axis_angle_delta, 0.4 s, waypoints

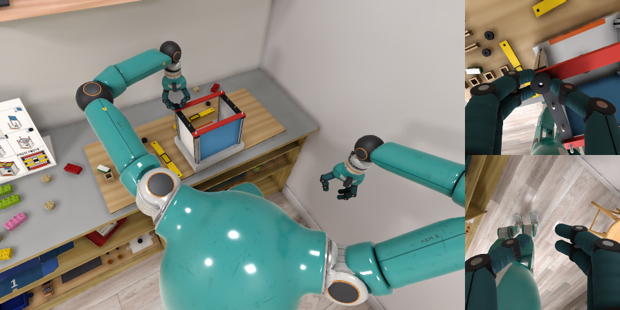R 298 -242 264, 3 1 -100, -6 -100 -1, 31, tips 0 -25 145, 12 23 147, -12 23 147. L 470 417 261, 0 0 -100, 48 -88 0, 16, tips 0 17 145, 12 -16 146, -12 -16 146. Base. Camera -240 -3 1001, 59 13 -79, 32 -94 8

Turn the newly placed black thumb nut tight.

right position: 0.0 0.0 0.0; rotation: -0.29 0.96 -0.01 0.5; gripper: 3.0; thumb: 0.0 0.1 0.0; index: 0.0 -0.1 0.0; middle: 0.0 -0.1 -0.1
left position: -0.2 0.0 0.1; rotation: 0.00 0.00 -1.00 52.3; gripper: 0.2; thumb: 0.0 -1.4 -0.5; index: 0.0 1.3 -0.4; middle: 0.0 1.0 -0.4
base: 0.1 0.0 0.0
